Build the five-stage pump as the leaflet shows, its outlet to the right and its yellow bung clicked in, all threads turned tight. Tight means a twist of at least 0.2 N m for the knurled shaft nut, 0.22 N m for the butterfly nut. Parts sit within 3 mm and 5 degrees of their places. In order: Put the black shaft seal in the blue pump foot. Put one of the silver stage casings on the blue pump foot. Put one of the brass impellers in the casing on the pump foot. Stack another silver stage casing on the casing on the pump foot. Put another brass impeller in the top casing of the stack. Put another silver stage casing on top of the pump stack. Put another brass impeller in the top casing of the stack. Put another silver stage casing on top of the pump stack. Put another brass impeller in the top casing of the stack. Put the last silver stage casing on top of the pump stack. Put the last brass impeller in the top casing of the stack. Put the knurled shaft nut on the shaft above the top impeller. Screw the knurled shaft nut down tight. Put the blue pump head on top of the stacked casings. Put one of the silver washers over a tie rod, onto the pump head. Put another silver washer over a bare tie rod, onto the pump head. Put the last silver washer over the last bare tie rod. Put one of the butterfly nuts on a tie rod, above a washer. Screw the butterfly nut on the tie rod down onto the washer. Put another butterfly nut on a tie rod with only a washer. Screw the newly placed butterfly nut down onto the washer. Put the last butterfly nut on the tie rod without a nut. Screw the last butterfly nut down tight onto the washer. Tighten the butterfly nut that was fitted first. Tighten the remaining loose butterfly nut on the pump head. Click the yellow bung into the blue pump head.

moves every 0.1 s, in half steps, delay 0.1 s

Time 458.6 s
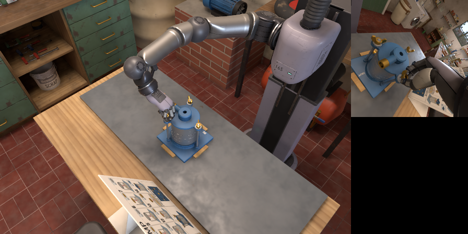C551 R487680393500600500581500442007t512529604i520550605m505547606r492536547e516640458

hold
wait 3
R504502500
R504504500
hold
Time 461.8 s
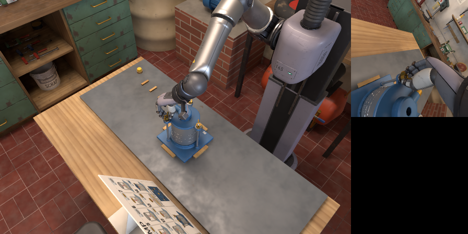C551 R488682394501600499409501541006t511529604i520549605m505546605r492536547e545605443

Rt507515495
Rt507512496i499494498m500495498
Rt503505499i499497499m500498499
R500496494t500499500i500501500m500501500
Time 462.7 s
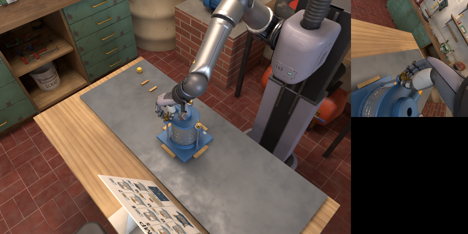C551 R487682393500600499409500542014t511525604i520553605m505550605r492536547e545605442

Rt501500500
R502496500
R502492500t500501500
R502476500
R504458502500498500500e502486518
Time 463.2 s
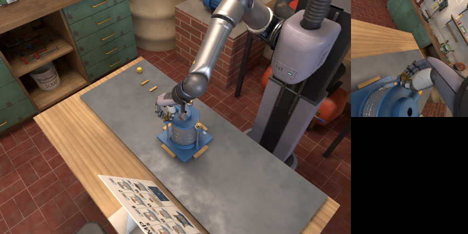C551 R487682393500600499409500542015t511525604i520553605m505551605r492536547e545605442

R504458502500468500500e498474540
R504472502502426500500t501500500m500502500r500499503e490466568
R502486502500392500500r500498505e478466592
R504494502500374500500i500501500m500502500r500498506e462478610
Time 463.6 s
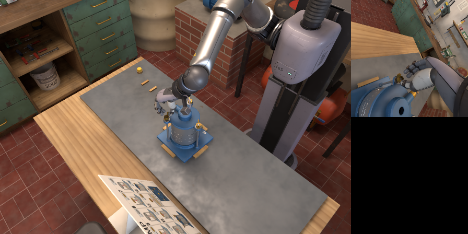C551 R487676393500600500402500522015t511525604i520553605m505552605r492535549e544600451

R504498500500366500500r500499505
R506498500500364500500t501500500
R504498498498366500500r500500502
R504498498498368500500
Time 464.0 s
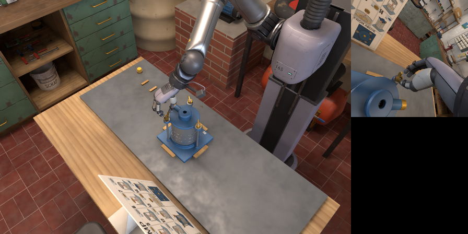C551 R488676393501600501412501452016t512525604i520554605m505553605r492534554e534602470

R500498500498370502500
R498498500496370502500
R496498502496370502500
R498498502498368500500
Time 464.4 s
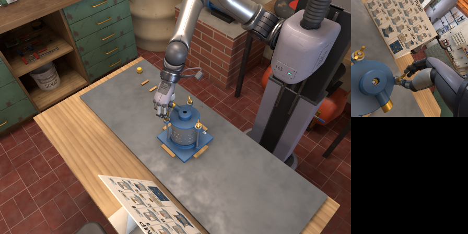C551 R488676393500600501457501410016t513525604i520554605m505553605r492534555e523614481

R500496502496390500500
R502496502496428500500
hold
hold
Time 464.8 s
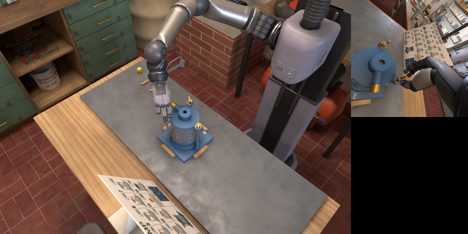C551 R487676393500600500516500401016t513525604i520554605m505553605r492534555e517628481

R504498500500496500500
hold
hold
hold
